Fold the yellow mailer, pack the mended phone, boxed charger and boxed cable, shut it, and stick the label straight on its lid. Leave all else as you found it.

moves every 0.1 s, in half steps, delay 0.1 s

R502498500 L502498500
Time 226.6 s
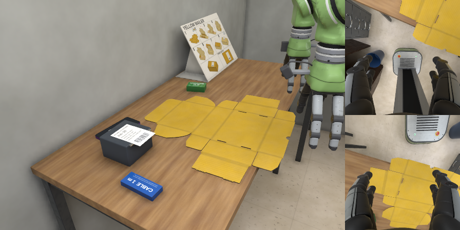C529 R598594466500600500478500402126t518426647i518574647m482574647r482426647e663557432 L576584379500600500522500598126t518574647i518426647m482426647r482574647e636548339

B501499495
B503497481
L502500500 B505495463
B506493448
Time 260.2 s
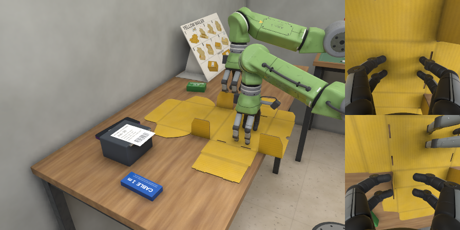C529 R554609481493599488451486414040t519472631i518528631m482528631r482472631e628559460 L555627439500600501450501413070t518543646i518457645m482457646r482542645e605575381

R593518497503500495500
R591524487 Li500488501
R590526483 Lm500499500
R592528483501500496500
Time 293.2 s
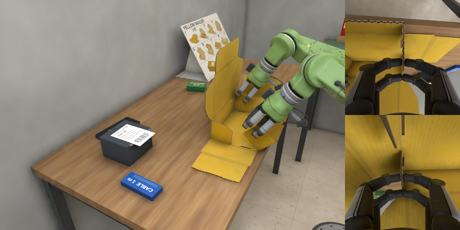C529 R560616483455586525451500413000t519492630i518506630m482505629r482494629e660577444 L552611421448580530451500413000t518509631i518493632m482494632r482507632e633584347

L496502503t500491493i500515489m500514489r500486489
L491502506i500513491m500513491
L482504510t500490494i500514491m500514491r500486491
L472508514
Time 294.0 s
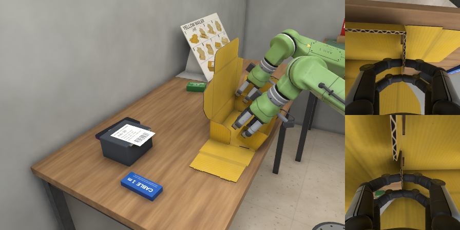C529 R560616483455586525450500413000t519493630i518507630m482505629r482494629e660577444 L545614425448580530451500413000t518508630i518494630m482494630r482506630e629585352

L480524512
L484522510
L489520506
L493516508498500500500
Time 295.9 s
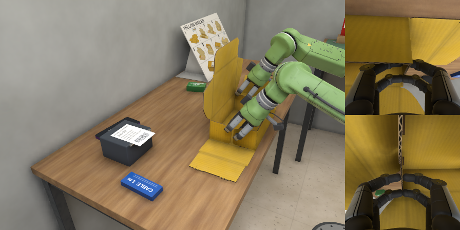C529 R560615482455586526450500413002t519490631i518508631m482506630r482492629e660577444 L541619429450581529450500413000t518508630i518494630m482495628r482505628e625585357

R513420495502498498500t500489500i500511500m500512500r500489501
R525410495503490493500t500485501i500516500m500517501r500484501
R536420497506478489500t500485501i500517500m500518501r500483501
R533438501515462483500r500487501
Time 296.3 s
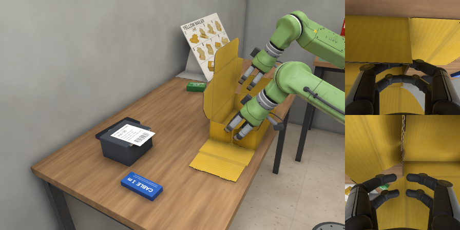C529 R563600481456586525453502412022t519479631i518518630m482517630r482483630e659574445 L541619429450581529450500413000t518508630i518494630m482495628r482505628e625585357

R526456505523448481500
R522468508525440481500m500503500
R523472514525438481500
R523476520525440481500t500501499
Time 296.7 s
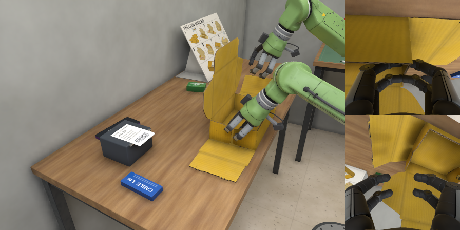C529 R570589482458588522488519403044t519469631i518530630m482529631r482470631e660570445 L541619429450581529450500413000t518508630i518494630m482495628r482505628e625585357

R522480526525440481500
R521484530525438482500e506476507 Le500502500
R521488532525438482500
R520492535525438482500
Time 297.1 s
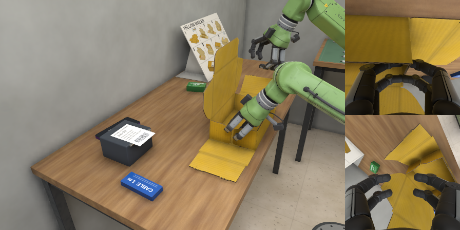C529 R575584487460589520535535413044t519470630i518530630m482530631r482470631e661566447 L541619429450581529450500413000t518508630i518494630m482495628r482505628e625585357

R518496537525438482500
R516500538523438485500
R516502538523436485500
R516504538523436485500
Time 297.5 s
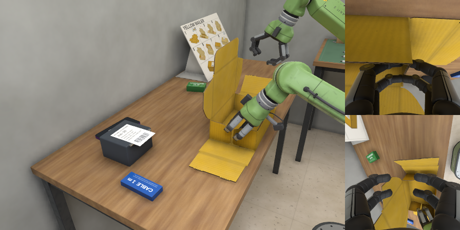C529 R580583495462591518574541447044t519470630i518530630m482530631r482470631e661562449 L541619429450581529450500413000t518508630i518494630m482495628r482505628e625585357

R515506540523438485500
R514508538523438485500
R514512536523436485500
R513516534521436485500
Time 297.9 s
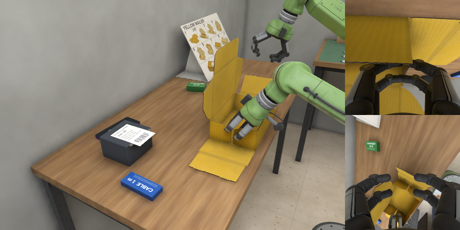C529 R583584503464592516593537494044t519470630i518530630m482530631r482470631e661560451 L541619429450581529450500413000t518508630i518494630m482495628r482505628e625585357

R511520534522436487500
R511524532522436487500
R510528529520436488500
R508532527520436488500
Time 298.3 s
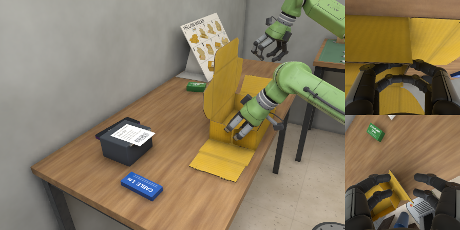C529 R586588510466593514586525544044t519470630i518530630m482530631r482470631e660558454 L541619429449581529450500413000t518508630i518494630m482495628r482505628e625585357

R507536525520438488500
R508550529514448489500
R509558533508462490500
R505542523505480493500
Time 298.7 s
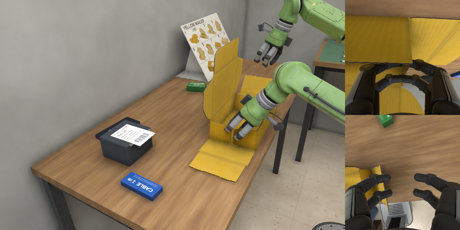C529 R588597516469594511560510579044t519470630i518530630m482530631r482470631e660558456 L541619429449581529450500413000t518508630i518494630m482495628r482505628e625585357

R500516510502492498500
R500504502
hold
hold
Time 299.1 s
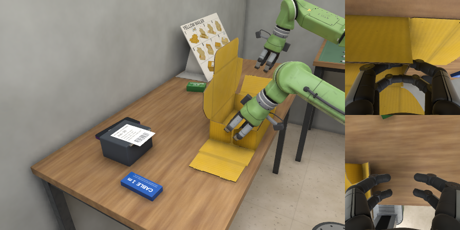C529 R589602519470595510552507585044t519470630i518530630m482530631r482470631e659559458 L541619429449581529450500413000t518508630i518494630m482495628r482505628e625585357

hold
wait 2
R498498500
hold
hold
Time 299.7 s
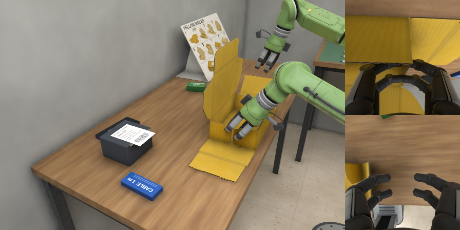C529 R590602519470595510552507585044t519470630i518530630m482530631r482470631e659559458 L541619429449581529450500413000t518508630i518494630m482495628r482505628e625585357

hold
R492526491502502502500
R488550484503506504500
R488558480501506504500
R485554477501506506500
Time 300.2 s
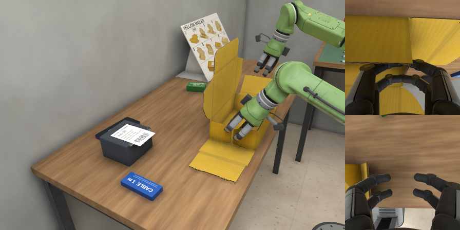C529 R588607518470595512554507584044t519470630i518530630m482530631r482470631e660561456 L541619429449581529450500413000t518508630i518494630m482495628r482505628e625585357

R474550452502510510500
R462538428503516516500e533524452
R462510426505518523500e542516448
R470488435504520528500
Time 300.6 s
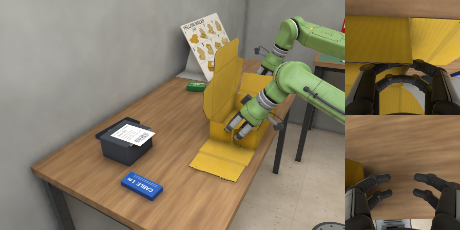C529 R583617508464592515560510580044t519470630i518530630m482530631r482470631e664567450 L541619429449581529450500413000t518508630i518494630m482495628r482505628e625585357

R474478442502522530500
R474478444500522531500
R474480444500520529500
R472482445499518525500
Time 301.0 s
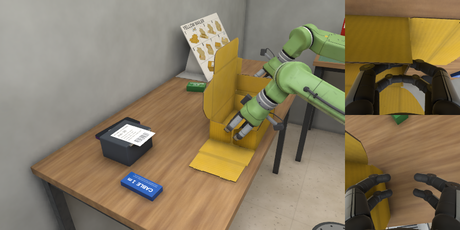C529 R577613495448582524568522570044t519470630i518530630m482530631r482470631e674569441 L541619429449581529450500413000t518508630i518494630m482495628r482505628e625585357

R471486449500510518500r500498500
R467494450r500495501
R446506448500500502500r500494501
R430522449502498500500r500492502
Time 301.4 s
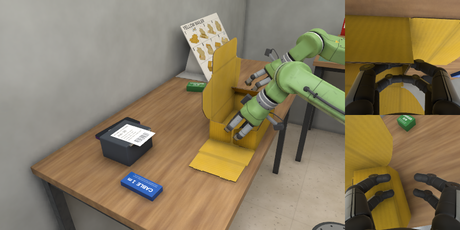C529 R571609484440574529570532564044t519470630i518530630m482530631r482475628e679571438 L541619429449581529450500413000t518508630i518494630m482495628r482505628e624585357

R446530464509494494500r500489505
R474526485516490490500r500491504
R488524492518486488500r500494503
R491526494518486488500m500494500r500497502
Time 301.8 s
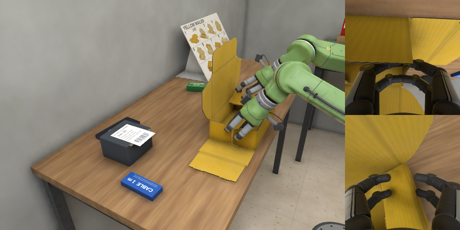C529 R561612477440574531568526569043t519470630i518530630m482535631r482468630e673572440 L541619429449581529450500413000t518508630i518494630m482495628r482505628e625585357

R491528496520488488500m500492499
R489530498519492486500m500491499r500501501
R490530500519494486500m500490499r500502500
R492530500518492488500m500489499r500504500
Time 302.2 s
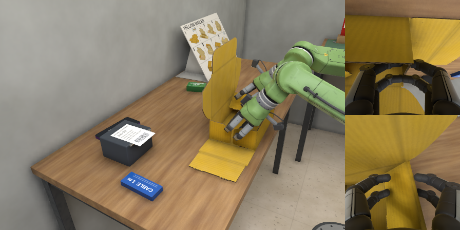C529 R560616476444574537563509577044t519470630i518530630m482536631r482465632e670572440 L541619429449581529450500413000t518508630i518494630m482495628r482505628e624585357

R490534500516482488500m500488499r500504500
R490534502514476489500i500498500m500488499r500504500
R492526502509482492500m500488498
Ri500495500r500503499
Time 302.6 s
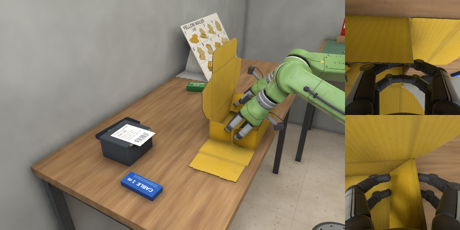C529 R559621477445574540553495584047t519470630i518533630m482532631r482468632e669573440 L541619429449581529450500413000t518508630i518494630m482495628r482505628e624585357

R494510499500498498500m500490498r500504499
Ri500494500m500490499
hold
Ri500493500m500489499r500504498
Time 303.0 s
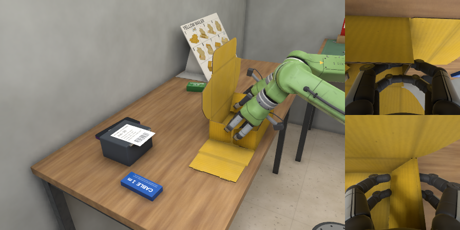C529 R559622477444574539550493586047t519470630i518533631m482531630r482468632e669573440 L541619429449581529450500413000t518508630i518494630m482495628r482505628e624585357

Rt500504500i500497500m500495500r500501500
R498508500498500500500t500506500i500499500m500498500r500499500
R499510504496500501500m500499500
R500510508t500503500i500499500m500499500
R502508508t500502500
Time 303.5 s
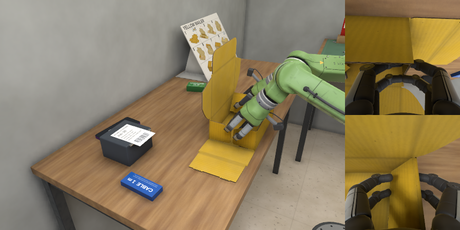C529 R559622477444574538550494586041t519475630i518533631m482531631r482467632e669573440 L541619429449581529450500413000t518508630i518494630m482495628r482505628e624585357

R502506508
R502506510
R504504509
R504504507
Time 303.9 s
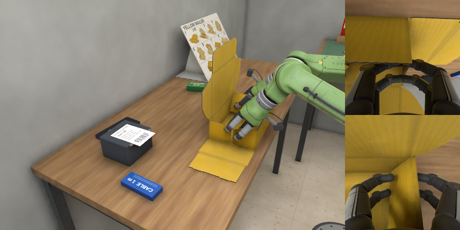C529 R559623478444574537550495586039t519477630i518532631m482530631r482467632e669573440 L541619428449581529450500413000t518508630i518494630m482495628r482505628e624585357

R502504508
R502504508t500497500i500497499m500496499r500504499
R502502508t500503497i500488496m500487495r500513496
R502502508t500510495i500478491m500479490r500523491
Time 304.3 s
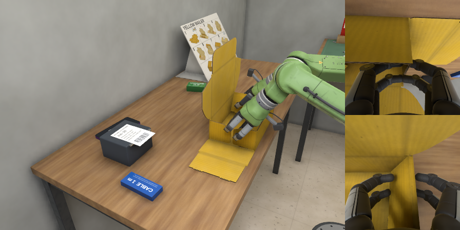C529 R560624480444574537550495586039t519477630i518532631m482530631r482467632e670573441 L541619429449581529450500413000t518508630i518494630m482495628r482505628e624585357

R502502508t500514493i500475488m500476487r500528486
R503502505i500483492m500485492r500520490
R503502504t500510497i500486494m500485494r500515493
R502502502t500507499i500487494m500486494r500510497
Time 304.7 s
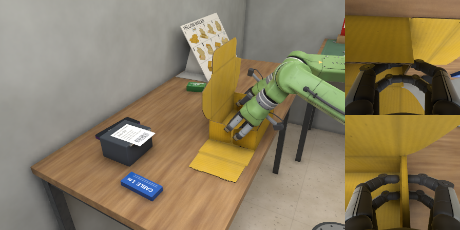C529 R561624482444574538551495586008t519489624i518513624m482512624r482489622e670573441 L541619429449581529450500413000t518508630i518494630m482495628r482505628e625585357

R500504502
R500510502500498500500t500507498i500487492r500511495
R498516502m500486492
R498520502
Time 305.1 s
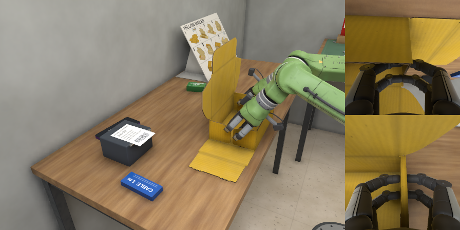C529 R561624482444574537550495586006t519490625i518512626m482511625r482489624e670573441 L541619428449581529450500413000t518508630i518494630m482495628r482505628e624585357

R498522502
R498524502
hold
hold
R500536502t500503499i500491495m500490496r500507498 L500520500t500492494i500513492m500512494r500488494
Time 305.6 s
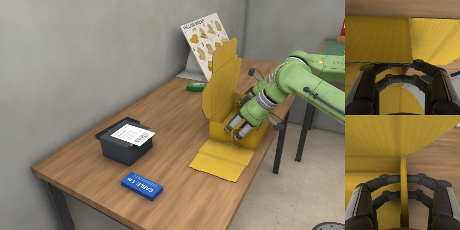C529 R561624482444574537550495586006t519491625i518512626m482511625r482489624e670573441 L541619429449581529450500413000t518508630i518494630m482495628r482505628e624585357

R500548502t500501500i500495497m500494498r500503500 L502524500t500493495i500512493m500511495r500489495
R500552502t500500501i500497499m500496499r500501502 L504528499t500493496i500511494m500510496r500490496
R500556502t500499502i500499500m500498500r500499502 L507532496i500510494m500509496r500491496
R500554502t500498502i500500501m500499501r500498502 L509534494t501494496i500509495r500492497
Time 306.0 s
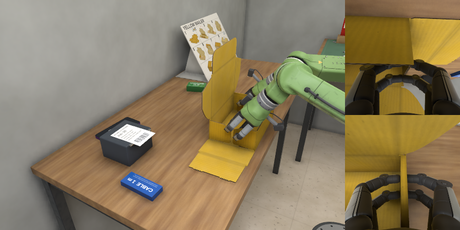C529 R561625482445575536550495586006t519490626i518513626m482511626r482489625e669573441 L541619429449581529450500413000t518509630i518494630m482495629r482505628e624585357

Rt500498501i500501501m500500501 L509532494m500508496
Rt500504500i500495500m500494499r500504500 L507530496m500508497
Rm500494499r500504500 L504528497t500494497
Rt500504500m500494499 Li500508495
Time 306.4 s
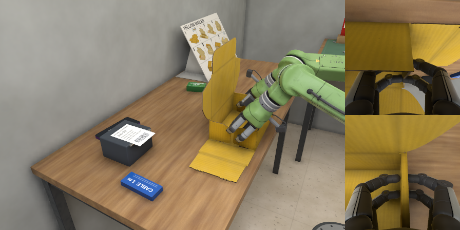C529 R561626481447577534549496587007t519490627i518513627m482512627r482489627e668573441 L542620428449581529450500413000t519509630i518494630m482494628r482505628e626585356

Rt500502500
Ri500496499m500495499r500501500 Lm500508497r500493498
hold
R501548504t500501500i500497500m500496499
R501550504i500498500r500500501
R501552504m500497500r500499501
R501554504t500500501
Ri500499500m500498500r500499500
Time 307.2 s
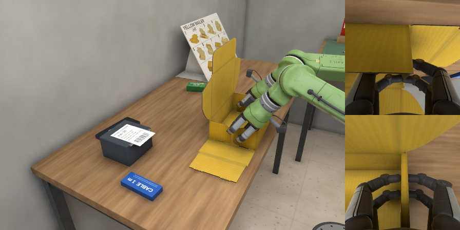C529 R561626481446577534549496587006t519491628i518513628m482512628r482489628e667573441 L543621428449581529450500413000t518509631i518494630m482494629r482505628e626585356

hold
Rr500499500
R503552505
R503538505i500499500m500499500
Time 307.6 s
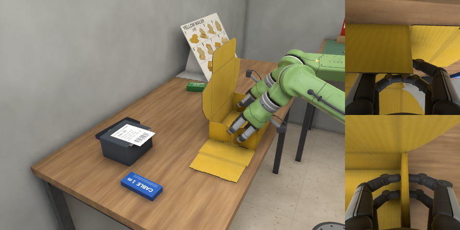C529 R560626481447578533549496587007t519491629i518514628m482512628r482488628e667573442 L543621428449581529450500413000t518509631i518494630m482494629r482505628e626585356

R503522505t500499500i500501500m500501500
R503508505r500499500
R501496504t500498500i500502500m500502500r500498500
R501490504t500498500i500502500m500502500r500498500
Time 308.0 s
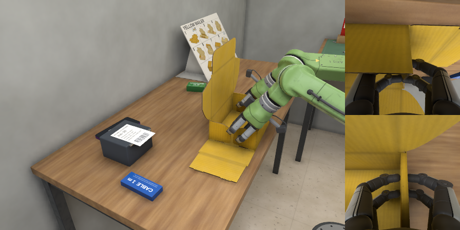C529 R561626481447577534549495587009t519489629i518514628m482513629r482487628e668573441 L542621428449581529450500413000t518509630i518494630m482494628r482505627e626585355

R500488502t500498499i500501500m500501500r500498500
R498492502i500499500r500499500
R496496501i500498500
hold
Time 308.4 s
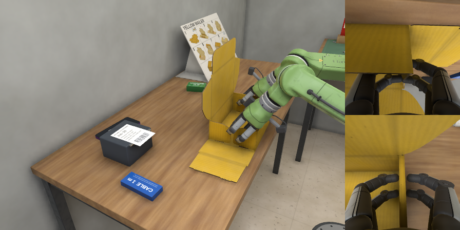C529 R561623482444575537550495586013t519487629i518516628m482514629r482485628e670573441 L542621428449581529450500413000t518509630i518494630m482494628r482505627e626585355

hold
Rt500501500r500501500
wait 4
R498504502
hold
hold
Rr500501500 L500512500498500498500t500495497i500507496m500507498r500494499
L498502502t500498499i500503499m500503499r500497500
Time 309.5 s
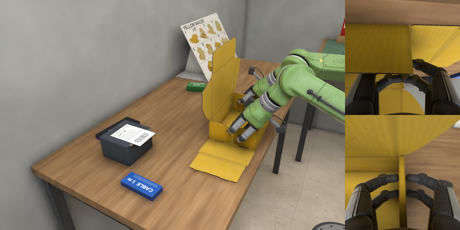C529 R561623482444574537550495586011t519487629i518514628m482514629r482485628e670573441 L542621428449581529450500413000t518509630i518494630m482494628r482505627e626585355

Rr500501499 L498500502500500500500t500501500i500499500m500500499r500500499
L498498500m500499499r500501499
R500500500 L502488500t500502500i500498500m500498499r500502499
L504478497500500498500t500503500i500498500m500498500r500502500
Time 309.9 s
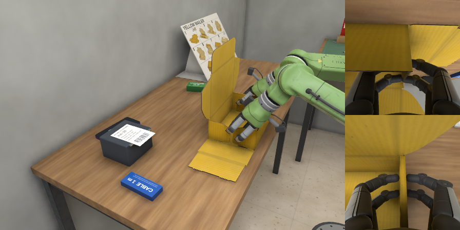C529 R561624482444574537550495586011t519487629i518514628m482514629r482486628e670573441 L542620428449581529450499413001t518510631i518493630m482493629r482506628e626585355

L497480496494500489500t500505500i500495500m500496500r500504500
Rr500501500 L491486498488498480500t500509500i500488500m500490501r500511502
L487490499486498474500t500510501i500486501m500487502r500514503
Ri500498499 L489494498484500473500
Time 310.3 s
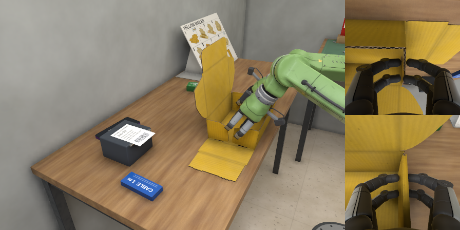C529 R561623482444574537550495586012t519487629i518515629m482514629r482485628e670573441 L541617428455586525450499413012t518516631i518488630m482488629r482511628e622584360

L491500498484500473500t500504500
Rr500502500 L494506499486500474500
Ri500498499 L498518498486500474500t500500499r500502500
L500524498484500475500m500499500
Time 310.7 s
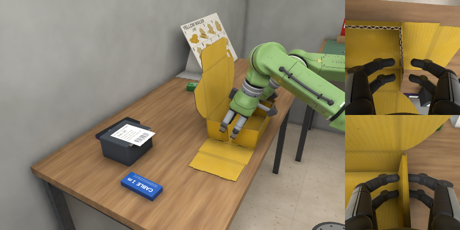C529 R560623482444574537550495586011t519487629i518515628m482514629r482485628e670573441 L539617427474595515450500413030t518523631i518477631m482478631r482522630e611581369

Rr500502500 L502516500490500484500
Ri500497498 L502504500
Rr500502500
hold
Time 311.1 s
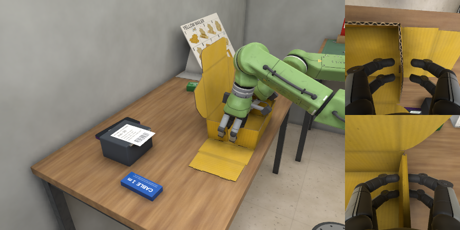C529 R560623482444574537550495586011t519487629i518515628m482514629r482486628e670573441 L540621427486599508450500413030t518523630i518477631m482477631r482523630e605578373

hold
hold
hold
Ri500497499 L504498497
Rr500501499
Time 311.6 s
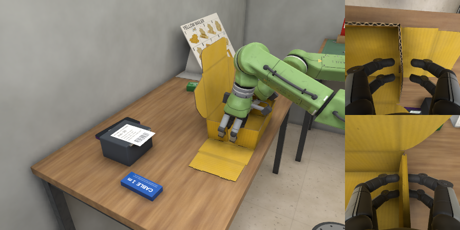C529 R560623482444574537550495586011t519487629i518514628m482514629r482486628e670573441 L540621427485599508450500413030t518523630i518477631m482477631r482523630e605578373

hold
hold
Ri500497498 Lt500495500i500505500m500505500r500495500
hold
L502498500i500505500m500505500
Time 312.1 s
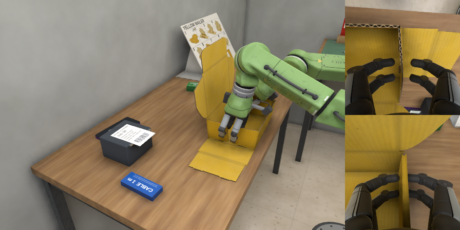C529 R560624482444574537550495586011t519487629i518514628m482514629r482486628e670573441 L540621427485599509450500413028t518522630i518478631m482478631r482522630e606578372

Ri500497499 Lt500497500i500505500m500505500r500495500
L502498502i500505500m500505500r500495500
Lt500498500i500505500m500505500r500495500
Rr500502499 L504500501t500497500i500506500m500505500r500495500
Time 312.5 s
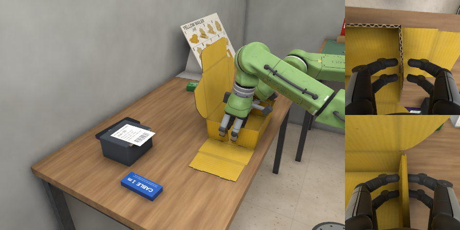C529 R560624482444574537550495586010t519487629i518514628m482514629r482486628e670573441 L540620427485599509450500413016t518517630i518484631m482484631r482516630e606578373

Lt500496500i500506500m500505500r500495500
Lt500496500i500506499m500505500r500495500
L502498502t500496500i500506499m500505500r500495500
L502500502t500496500i500505500m500505500r500495500
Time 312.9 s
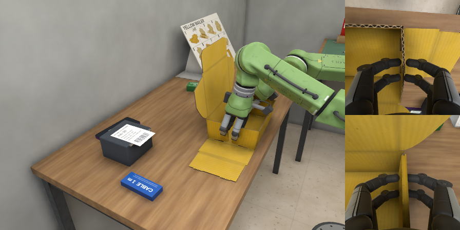C529 R560624482444574537550495586010t519487629i518514628m482514629r482486628e670573441 L540621427485599508450500413006t518513631i518491631m482490631r482511631e606578373

L502502502t500496500m500505500r500498500
L502510502t500499499i500502499m500503498r500497498
L502518500t500496496i500508494m500508494r500491494
L502526498t500493494i500513490m500513491r500486491
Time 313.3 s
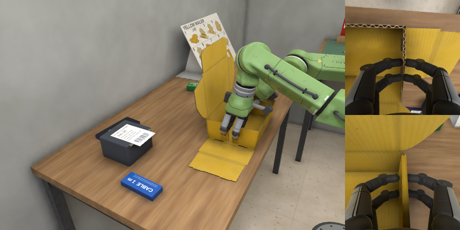C529 R561623482444574537550495586010t519487629i518514628m482514629r482486628e670573441 L541621428485598509450500413000t518510631i518494631m482493631r482509631e606578373

L502530498t500492495i500513491m500514492r500485492
L502536498i500513493r500486493
L503540495498500498500i500513492m500514492r500486492
L503536495
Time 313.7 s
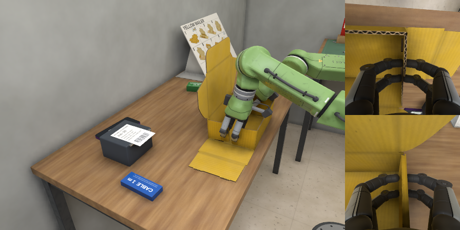C529 R561623482444574537550495586010t519487629i518514628m482514629r482486628e670573441 L540624428484598509451500413000t518510629i518495629m482493629r482508629e606579373

L503534495i500513493
Ri500498498
hold
hold
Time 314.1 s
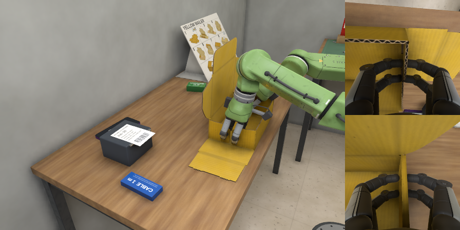C529 R561623482444574537550495586010t519487629i518513628m482514629r482486628e670573441 L541625428484598509451500413000t518510628i518495628m482493629r482508628e607579372

L502518498494500491500
L502506500491500486500
L502504500
Ri500499499
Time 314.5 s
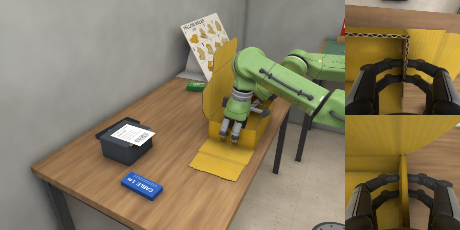C529 R561624482444574537550495586010t519487629i518514627m482514629r482486628e670573441 L541625428489599506451500413000t518510629i518495629m482493629r482508629e604578374

Rr500502500
Ri500499500
Rt500501502i500503503m500499502r500498503
R498502500t500503502m500497502r500497503
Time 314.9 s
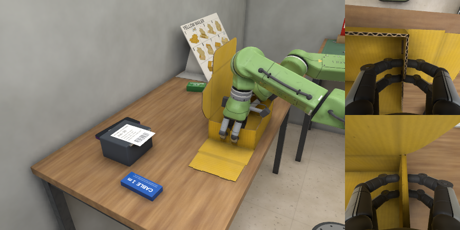C529 R561623482444574537550495586011t519487629i518514628m482514629r482487628e670573441 L541625428489599506451500413000t518510629i518495629m482493629r482508629e604578375

R496504503500498500500i500503502r500497502
R498506502t500499500i500502501m500498500
R500508502t500505496i500491496m500491495r500510495
R502510502t500511492i500482490m500483488r500519489
